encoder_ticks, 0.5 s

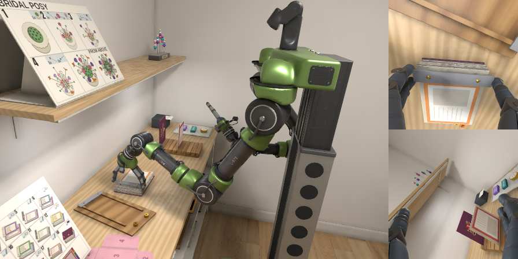R joints -9 -50 140 -147 -52 -92, 317 -355 292, 59 -79 16, -35 -43 -83, 126, tips 0 -81 143, 12 79 143, -12 80 143. L joints -17 21 94 -8 -75 -161, 629 55 57, 1 -9 -100, 100 1 1, 126, tips 0 73 145, 12 -70 146, -12 -70 147. Torso joints 564. Base. Camera 155 1094 760, 17 -92 -36, -98 -20 6
1942,1483,3638,380,1454,1003,126,0,-81,143,12,79,143,-12,80,143,1853,2288,3115,1958,1197,215,126,0,73,145,12,-70,146,-12,-70,147,564,0,0,2048

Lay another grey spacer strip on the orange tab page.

1942,1484,3638,380,1454,1002,126,0,-81,143,12,80,144,-12,80,143,1854,2286,3110,1958,1205,216,111,0,65,148,12,-63,148,-12,-63,148,564,0,0,2048
